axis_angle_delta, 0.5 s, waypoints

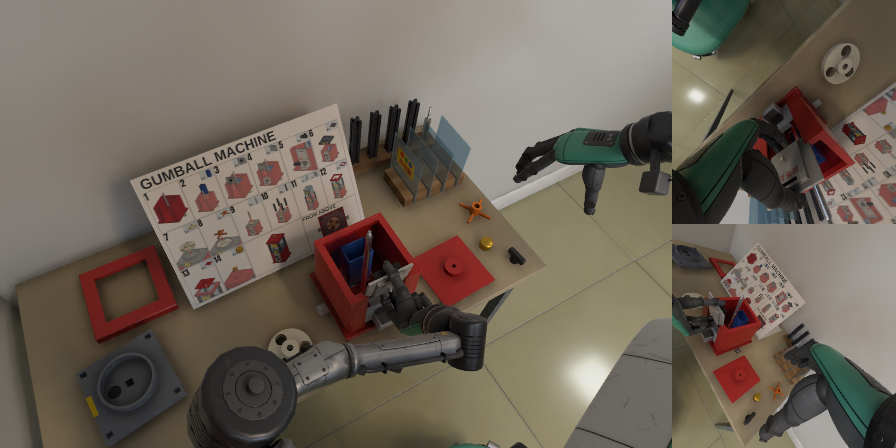R 425 -300 320, 1 1 -100, 91 42 1, 96, tips 15 -12 123, 21 106 124, 4 106 125, -13 107 122, -28 104 102. L 478 -33 156, 98 -10 -17, 17 -1 99, 62, tips 16 3 124, 24 -73 124, 6 -74 123, -10 -43 56, -22 -42 51. Base. Camera 198 247 925, 48 -29 -83, -50 -86 1

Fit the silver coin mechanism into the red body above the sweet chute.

right position: 0.3 -0.1 -0.2; rotation: 0.19 0.98 -0.04 0.2; thumb: 0.0 0.0 0.0
left position: -0.4 0.1 -4.1; rotation: 0.02 0.96 -0.29 0.9; gripper: 4.6; thumb: 0.1 -4.4 -0.5; index: -0.1 0.8 -0.1; middle: 0.0 0.9 -0.2; ring: 0.0 0.1 0.0; little: 0.1 0.0 0.0
base: 0.0 0.0 0.0
